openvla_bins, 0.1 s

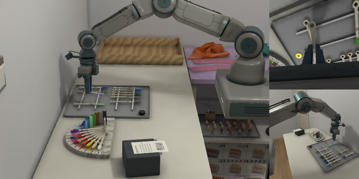R -199 3 1936, -1 93 37, 27 -36 89, 7. Base. Camera 806, 0 -93 -37

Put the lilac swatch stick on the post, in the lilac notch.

130 127 110 128 162 142 0 128 128 128
